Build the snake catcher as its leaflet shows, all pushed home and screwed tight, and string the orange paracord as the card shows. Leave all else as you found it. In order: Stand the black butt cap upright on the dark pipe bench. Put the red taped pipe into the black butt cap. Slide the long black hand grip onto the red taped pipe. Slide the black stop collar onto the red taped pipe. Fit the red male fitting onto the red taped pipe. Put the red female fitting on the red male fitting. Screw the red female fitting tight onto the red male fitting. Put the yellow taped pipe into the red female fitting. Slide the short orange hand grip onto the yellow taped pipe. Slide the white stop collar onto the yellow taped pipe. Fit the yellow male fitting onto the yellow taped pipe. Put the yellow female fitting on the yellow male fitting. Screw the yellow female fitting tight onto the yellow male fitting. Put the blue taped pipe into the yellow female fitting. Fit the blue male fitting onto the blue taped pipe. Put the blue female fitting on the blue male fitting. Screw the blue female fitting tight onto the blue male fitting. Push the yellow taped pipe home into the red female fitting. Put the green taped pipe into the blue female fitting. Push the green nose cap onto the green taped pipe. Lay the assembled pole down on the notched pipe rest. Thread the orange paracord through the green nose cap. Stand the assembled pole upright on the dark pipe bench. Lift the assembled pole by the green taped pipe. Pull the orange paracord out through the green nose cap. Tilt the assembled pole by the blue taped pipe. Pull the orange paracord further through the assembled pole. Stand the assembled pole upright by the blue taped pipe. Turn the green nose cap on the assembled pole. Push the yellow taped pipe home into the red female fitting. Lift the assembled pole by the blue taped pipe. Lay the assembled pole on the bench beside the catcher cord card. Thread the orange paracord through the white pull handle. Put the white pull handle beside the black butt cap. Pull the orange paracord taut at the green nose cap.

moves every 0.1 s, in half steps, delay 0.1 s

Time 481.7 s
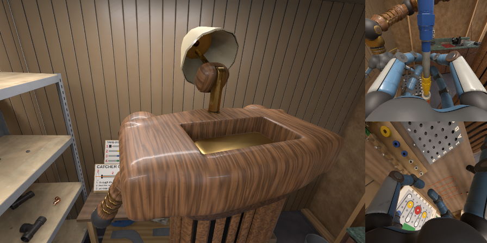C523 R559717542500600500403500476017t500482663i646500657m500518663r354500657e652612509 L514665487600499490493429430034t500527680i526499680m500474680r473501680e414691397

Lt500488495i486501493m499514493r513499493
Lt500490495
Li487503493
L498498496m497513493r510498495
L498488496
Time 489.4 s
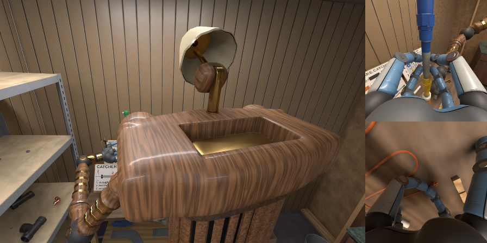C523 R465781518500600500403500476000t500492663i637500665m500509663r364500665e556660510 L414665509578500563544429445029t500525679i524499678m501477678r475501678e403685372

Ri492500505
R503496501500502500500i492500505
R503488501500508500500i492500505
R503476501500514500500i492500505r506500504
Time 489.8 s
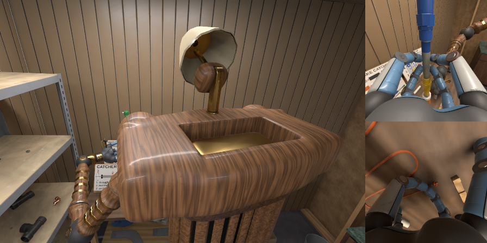C523 R465781518500600500403500476000t500492663i633500667m500509663r367500667e556659510 L414665509578500563544429445029t500525679i524499678m501477678r475501678e403685372

R502464505500520500500i494500504r505500504
R503464521500522500500i494500503r505500503
R503478540500516500500i495500503r506500504
R505492550500510500500r506500503e488490503
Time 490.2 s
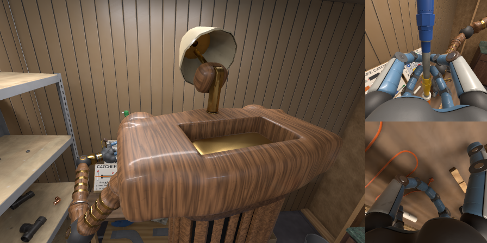C523 R465775521500600500401500490000t500492663i625500672m500509663r373500671e559658512 L414665509578500563544429445029t500525679i524499678m501477678r475501678e403685372

R503502551498508501500e483492501
R504510542
R503514527
R501508513503500501500
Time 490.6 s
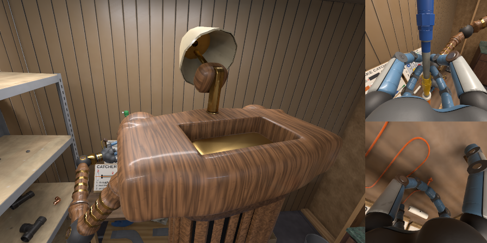C523 R466776532500600499400500496000t500492663i622500674m500509663r379500674e556657512 L414665510578500563544429445029t500525679i524499678m501477678r475501678e403685372

R502502504
hold
hold
hold
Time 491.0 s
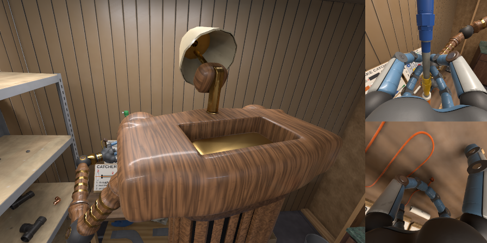C523 R466777534500600500400500496000t500492663i621500674m500509663r379500674e556657511 L414665509578500563544429445029t500525679i524499678m501477678r475501678e403685372

hold
Lt501489495r512492494
hold
hold
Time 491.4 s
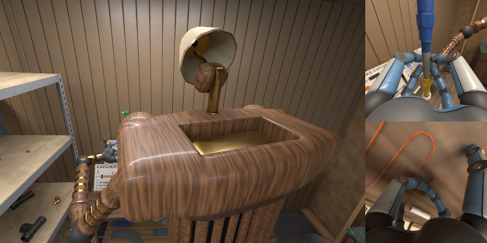C523 R466777534500600500400500496000t500492663i621500674m500509663r379500674e556657512 L414665509578500563544429445029t500525679i524499678m501477678r475501678e403685372

hold
hold
hold
Rt500503497i501500499m500495496r498500499
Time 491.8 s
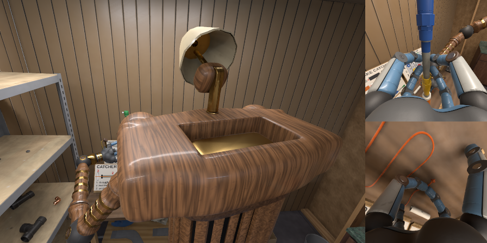C523 R466777534500600500400500496000t500492663i621500674m500509663r379500674e556657512 L414665509578500563544429445029t500525679i524499678m501477678r475501678e403685372

Rt500497499i510500494m500501498r489500494
Rt500491499i516500490m500508499r480500488
Rt500489500i517500489m500511500r483500489
Ri514500490r485500488
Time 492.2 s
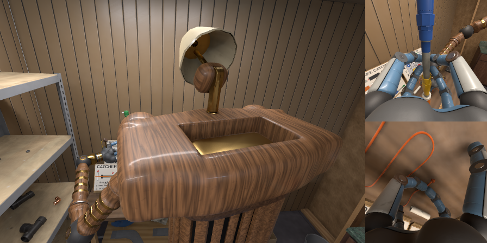C523 R466777534500600500400500496001t500489662i629500670m500510662r369500669e556657512 L414665509578500563544429445029t500525679i524499678m501477678r475501678e403685372

Ri510500492
Ri507500494
hold
hold
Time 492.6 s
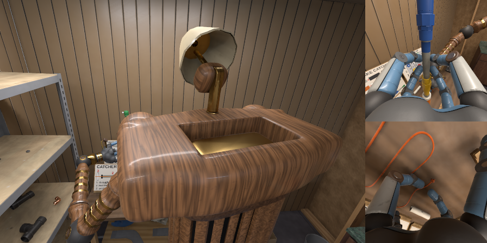C523 R466777534500600500400500496019t500481663i644500659m500519663r355500658e556657512 L414665509578500563544429445029t500525679i524499678m501477678r475501678e403685372

hold
R504490498
R504480498 Lt501489494
R502468499 Lt501489494
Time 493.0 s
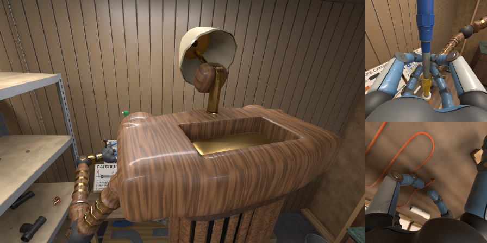C523 R466775534500600500400500496019t500481663i646500657m500519663r355500657e556657512 L414665509578500563544429445029t500525679i524499678m501477678r475501678e403685372

R501456497 Lt501489494
R502452499 Lt501489495
R503460501e501478513 Lt501489495
R504474498 Lt501489495
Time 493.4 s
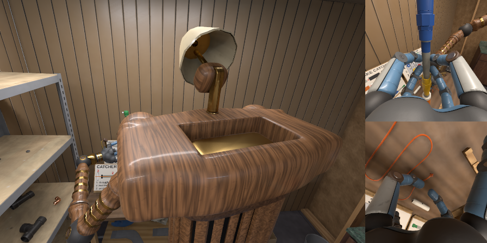C523 R466766533500600500400500496019t500481663i646500657m500519663r355500657e560654515 L414665509578500563544429445029t500525679i524499678m501477678r475501678e403685372

R502486499 Lt501489495
Lt501489495
Lt501489495
Lt501489494
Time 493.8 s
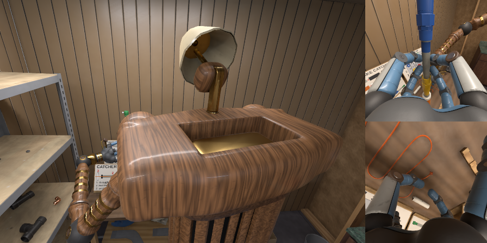C523 R466764533500600500400500496019t500481663i646500657m500519663r355500657e560651516 L414665509578500563544429445029t500525679i524499678m501476678r475501678e403685372

R510496498500498500500 Lt501489494
R527492497500494500500 Lt501489494
R548484499500490500500 Lt501489495r511492495
R572478499500482500500 Lt501489495
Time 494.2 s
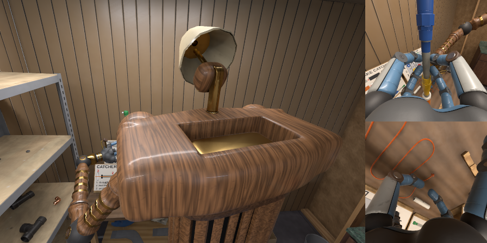C523 R471762533500600500400500492019t500481663i646500657m500519663r355500657e566651518 L414665509578500563544429445028t500525679i524499678m501476678r475501678e403685372

R589474498498478501500e584482522 L511500500501500502500t501489495
R597470496498476501500e590474521 L522500499501502506500t501489494
R601468496499474498500e591472517 L530500500500502509500t501489494
R601470496499474498500e589470513 L539500500498504510500t501489494r512492494
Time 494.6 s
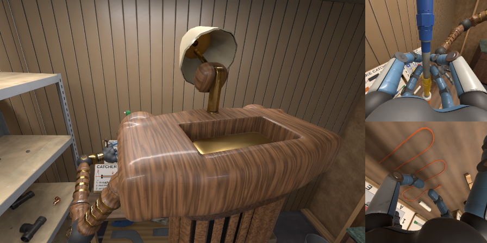C523 R488757533499600501403499476019t500481663i646500657m500519663r355500657e582647521 L417665510578501562545430444028t500525679i524499678m501476678r475501678e403685372

R601470496497476499500e589466508 L550500500499506512500t501489495
R601470496497476499500 L561500499498508516500t501489495
R601470496499474498500 L572502501497510519500t501489495
R601470496499474498500 L584506502498510521500t501489494e485490511
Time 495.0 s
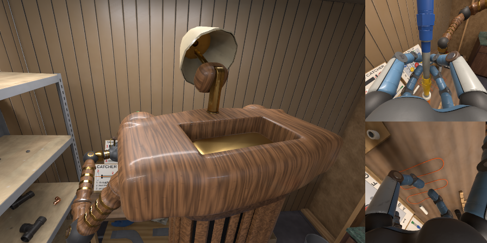C523 R510750532499600501409499458019t500481663i646500657m500519663r355500657e604640523 L428665510581510558549434443029t500525679i524499678m501477678r475501678e403685372

R602472498497476499500 L590510501497510523500t501489494e482488513
R602476498497476499500 L592514501497512523500t501489494e480486518
R603478500498476496500 L590518501497512523500t501489495e478484525
R601480501499476498500 L588522500495512524500t501489495e475482528
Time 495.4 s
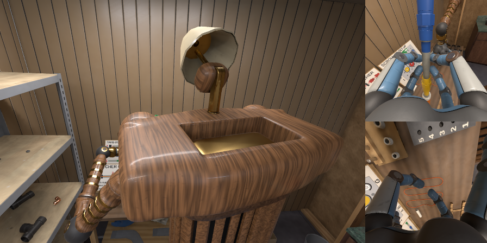C523 R533745531499600500419499441019t500481663i646500657m500519663r355500657e625631520 L448668510582524551555442439029t500525679i524499678m501476678r475501678e400683374

R603484500499476498500 L586524501495510522500t501489495e476482535
R603488500499478498500 L586528501495510522500t501489494
R603490500499478498500e568454470 L585530499495510524500t501489495
R603492500498478501500e561448470 L585532499495510524500t501489495
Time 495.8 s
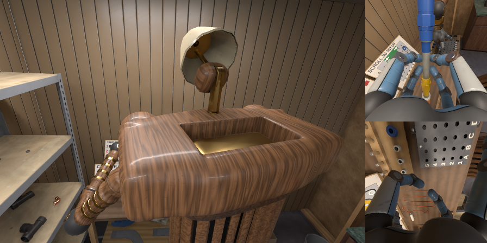C523 R556742532500600500432500427019t500481663i646500657m500519663r355500657e642620514 L467674511581540544559450437029t500524679i524499678m501476678r475500678e396679380

R604492502498478501500e558450468 L582536498495510522500t501490495
R602494503499478498500 L579538500493510523500t501490495
R599494502500480500500 L576542499493508523500t501490494
R595494502500480500500 L574546500494508520500t501490494m492512494
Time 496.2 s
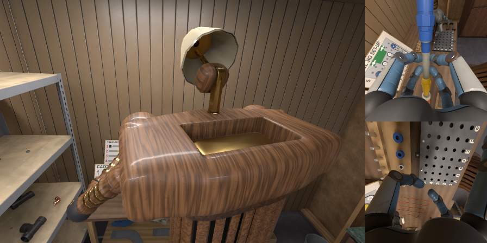C523 R579740532500600500446500416019t500481663i646500657m500519663r355500657e656609506 L485684511575556535562458434029t500524679i524499678m501476678r475500678e392676392

R581494501499482498500e546490455 L572548499494508520500t501490495
R561496499499488498500e540510456 L570552500493508523500t501490495
R536498497500494500500 L559556500491508524500t501490495
R513498499 L541562499491508524500t501490495r512494494e512484571
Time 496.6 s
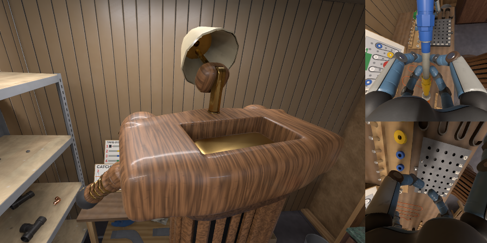C523 R595740533499600499456499410019t500481663i646500657m500519663r355500657e668605495 L501696511567570527564464432029t500524678i524499678m501476678r475500678e394674408

L513568499491506524500t501490495e506482557
L481570497491506524500t501490495e498480540
L455568498491506524500t501490495e493478527
L442562497492506521500t501490495e488478516
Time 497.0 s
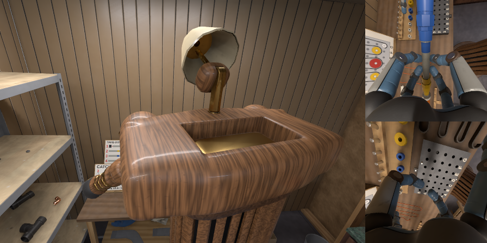C523 R596740533500600499456499410019t500481663i646500657m500519663r355500657e668605494 L499715511552584517567472431029t500524678i524499678m501476678r475500678e395669421

L437556495493504518500t501490495e484480509
L433552497492504517500t501490495e484480507
L431552498492504517500t501490495e485482507
L429552497492502517500t501490495e487482506
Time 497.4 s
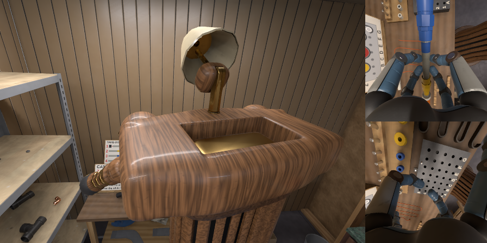C523 R596740533500600499456499410019t500481663i646500657m500519663r355500657e669605494 L487726511543590511567476430029t500524678i524499678m501476678r475500678e392666421

L429550497492502517500t501490495e489484505
L429550497493502514500t501490495e492486508
L429552499493502514500t501490495e493486510
L431554498492502517500t501490495e498488514
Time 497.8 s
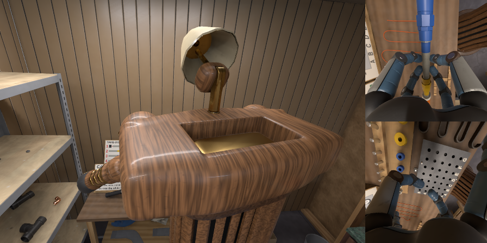C523 R596740533500600499456499410019t500481663i646500657m500519663r355500657e669605494 L470738511532594505569480430029t500524678i524499678m501476678r475500678e389663421

L437556497493502518500t501490495r512493494e501492517
L439560496497502517500t501490495e502496514
L446562496499500518500t501490495e505500511
L455562496499500518500t501490495e513506514
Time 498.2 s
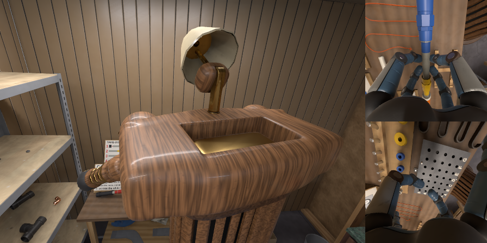C523 R596740533500600499456499410019t500481663i646500657m500519663r355500657e669605494 L456752511520598500570486430029t500524678i524499678m501476678r475500678e389661423

L468556497501500517500t501490495e516508517
L483546497502500514500t501490495e516508517
L494534496500500511500t501490495e516508517
L499524498500500509500t501490495e515508515
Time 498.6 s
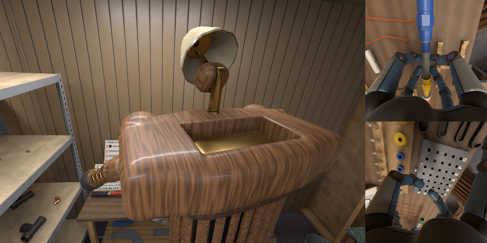C523 R596740533500600499456499410019t500481663i646500657m500519663r355500657e669605494 L450765511509600500571493430029t500524678i524499678m501476678r475500678e391663425

L499514498t501490495e511506510
Lt501490495e505502506
R498498496 L498498496t501490495
Lt501490496
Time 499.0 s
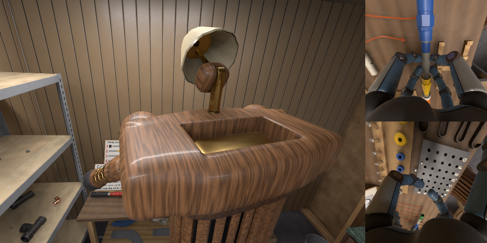C523 R596740533500600499456499410019t500481663i646500657m500519663r355500657e669605494 L450768511506600500571495430029t500524678i524499678m501476678r475500678e393664427

Lt501490496
Lt501490495
Lt502490495
R497498497 L500496500t502490495
R496498495 Lt502490495
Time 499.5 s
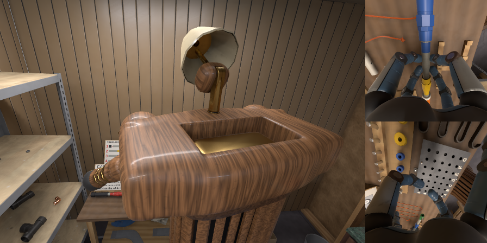C523 R596740533500600499456499410019t500481663i646500657m500519663r355500657e669605494 L450768511506600500571495430029t500524679i524499678m501476678r475500678e393664427

Lt502490495
Lt502490495
Lt502490495
Lt502490495
L500500496501500502500t502490495
L499504494t502490495
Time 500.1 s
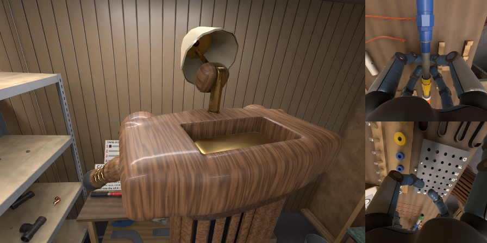C523 R595740533500600499456499410019t500481663i646500657m500519663r355500657e668605494 L450768511506600500571495430029t500524679i524499678m501476678r475500678e394664427

L501508493501500502500t502490495
L501510493502500504500t502490495
L501512493500502504500t502490495
L501514493500502504500t502490495
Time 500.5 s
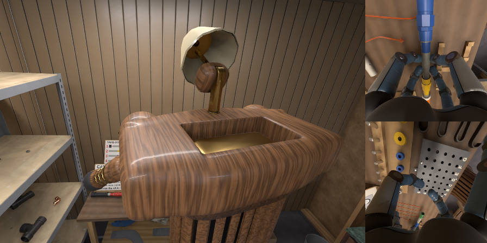C523 R595740533500600499456499410019t500481663i646500657m500519663r355500657e668605494 L450770511505600500571497430029t500524679i524499678m501476678r475500678e394665427

L501514493500500504500t502490495
L500514496500500504500t502490495
L498510496t502490495
L498508496502500504500t502490495e505498511
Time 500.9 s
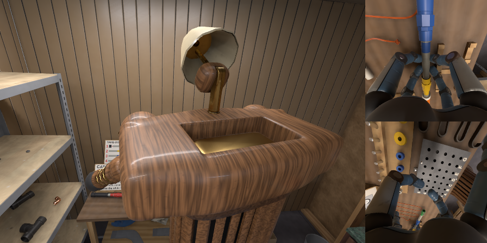C523 R595740533500600499456499410019t500481663i646500657m500519663r355500657e668605494 L451774510501600500570499429029t500524679i524499678m501476678r475500678e396666428

L498504496t502490495
L499502498t502490495
Lt502490495
Lt502490495
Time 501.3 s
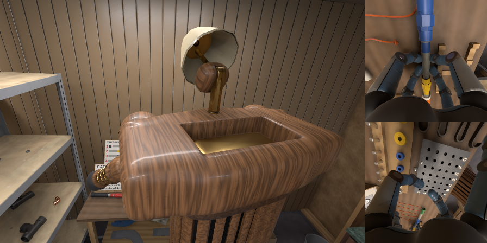C523 R595740533500600499456499410019t500481663i646500657m500519663r355500657e668605494 L450775510500600500570500429029t500524679i524499678m501476678r475500678e397666429

L500498496t502490495
Lt502490495
Lt502490495
Lt502490495
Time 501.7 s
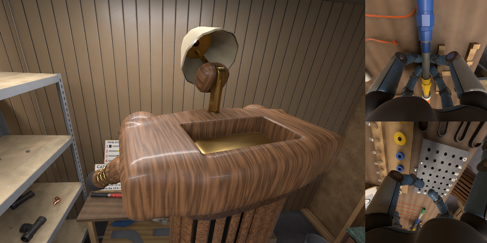C523 R595740533500600499456499410019t500481663i646500657m500519663r355500657e668605494 L451776510500600500570500429029t500524679i524499678m501476678r475500678e397666428

Lt502490495
Lt502490495
Lt502490495
Lt502490495
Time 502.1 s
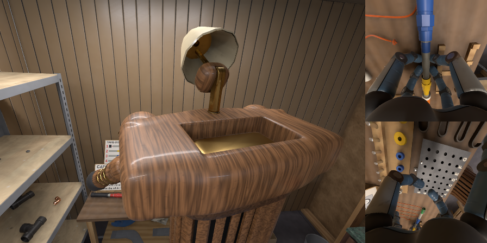C523 R595740533500600499456499410019t500481663i646500657m500519663r355500657e668605494 L451776510500600500570500429029t500524679i524499678m501476678r475500678e397666429

Lt502490495
R493498499502496499500t500498500m500502500 Lt502490495
R475502502502488499500 Lt502490495
R451506509500478500500t500498500 Lt502490495
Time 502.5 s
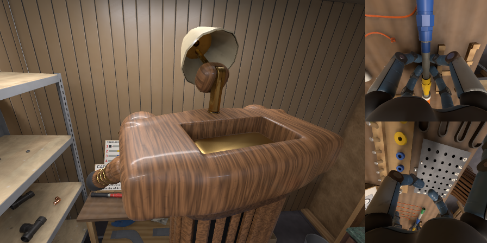C523 R595740533500600500457500410020t500480663i646500657m500520663r355500657e668605494 L451776510500600500570500429029t500524679i524499678m501476678r475500678e397666429

R426510516500466500500 Lt502490495
R409512521500458500500 Lt502490495
R398514521500454500500 Lt502490495
R394514523502452499500 Lt502490495
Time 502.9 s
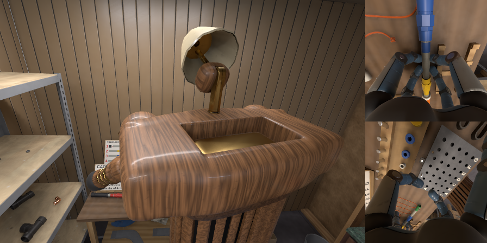C523 R580742537500600499480499402024t500478663i646500657m500521663r355500657e657608505 L451776510500600500570500429029t500524679i524499678m501476678r475500678e397666429

R393512521502450499500 Lt502490495
R395512520500450500500e399514558 Lt502490495
R395514520501452502500e396512553 Lt502490495
R396516522503452501500e397520544 Lt502490495
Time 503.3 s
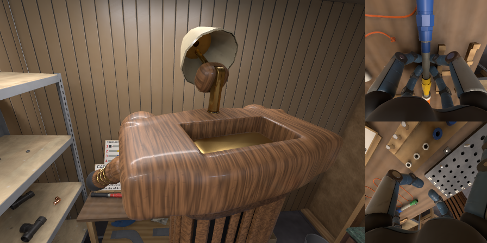C523 R554747543500600499523499403024t500478663i646500657m500521663r355500657e630612522 L451776510500600500570500429029t500524679i524499678m501476678r475500678e397666429

R396520522503450501500e397526535 Lt502490495
R398526521501450502500e398528528 Lt502490495
R402536520501452502500 Lt502490495
R411548518503454501500 Lt502490495
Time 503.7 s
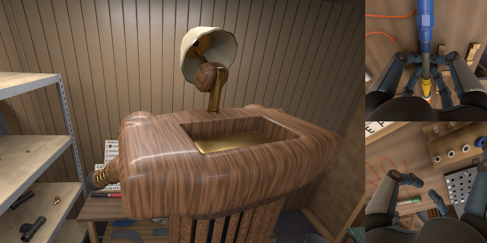C523 R533751548500600499554499416024t500478663i646500657m500521663r355500657e613616528 L450776510500600500570500429029t500524679i524499678m501476678r475500678e397666428

R424558516503460501500 Lt502490495
R446562511503472501500 Lt502490495
R476554504503486501500e450546492 Lt502490495
R496538500e479526492 Lt502490495
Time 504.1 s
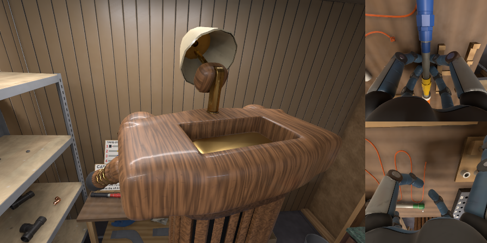C523 R516766552501600499578499437024t500478663i646500657m500521663r355500657e592629528 L450776509500600500570500429029t500524679i524499678m501476678r475500678e396666428

R504516498 Lt502490495
Lt502490495
R504498498 Lt502490495
Lt502490495
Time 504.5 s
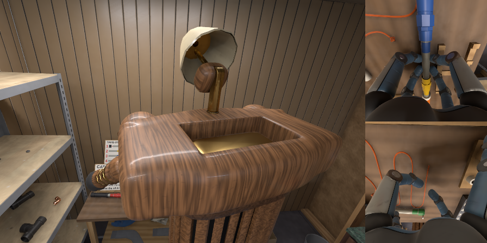C523 R516769552500600500578500437024t500478663i646500657m500521663r355500657e592631528 L450776509500600500570500429029t500524679i524499678m501476678r475500678e396666428

Lt502490495
Lt502490495
R502504499 Lt502490495
R502514499 Lt502490495
R501526497 Lt502490495
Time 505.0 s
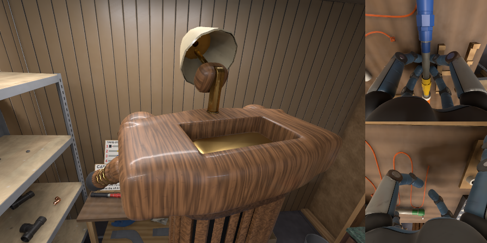C523 R516770553500600500578500437024t500478663i646500657m500521663r355500657e592631528 L450776509500600500570500429029t500524679i524499678m501476678r475500678e396666428

R503536497 Lt502490495
R504536498 Lt502490495
R502532499 Lt502490495
R501524497 Lt502490495
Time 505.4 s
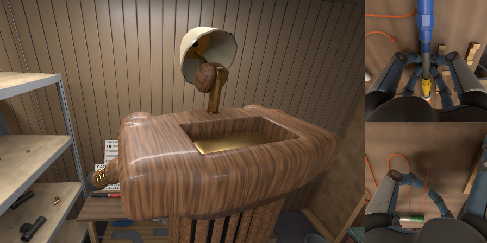C523 R516778553500600500578500437024t500478663i646500657m500521663r355500657e589638525 L450776509500600500570500429029t500524679i524499678m501476678r475500678e396666428

R501516497 Lt502490495
R501508497 Lt502490495
Lt502490495
Lt502490495r513494493
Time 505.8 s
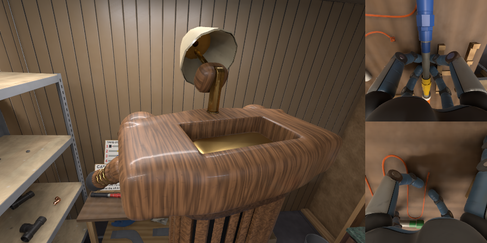C523 R516782553500600500578500437023t500478663i646500657m500521663r355500657e588640525 L450776509500600500570500429029t500524679i524499678m501476678r475500678e396666428

Lt502490495
Lt502490495
Lt502490495
Lt502490495
R502500499 Lt502490495
Lt502490495
Lt502490495
Lt502490495
Lt501490495
Rt500504500m500496500 Lt501490495
Lt501490495
Rt500505500m500495500 Lt501490495
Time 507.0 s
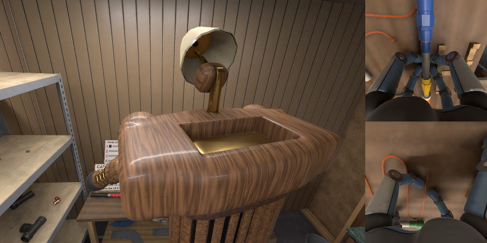C523 R516782553500600500578500437022t500479663i646500657m500521663r355500657e588640525 L450776509500600500570500429029t500524679i524499678m501476678r475500678e396666428

Rt500504500m500495500 Lt501490495
R501498497t500504500 Lt501490495
Rt500504501m500496501 Lt501490495
Rt500504500m500496500 Lt501490495
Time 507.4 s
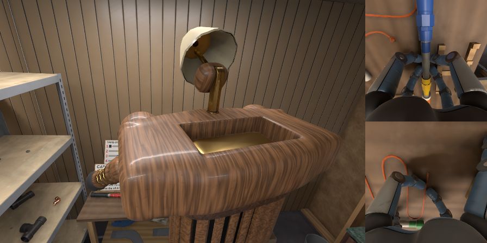C523 R516782553500600500578500437010t500485662i646500657m500515662r355500657e588640525 L450776509500600500570500429029t500524679i524499678m501476678r475500678e396666428

Rt500504500m500495500 Lt501490495
Rt500505500m500495500 Lt501490495
Rt500504500m500495500 Lt501490495
Rt500504500m500495501 Lt501490495
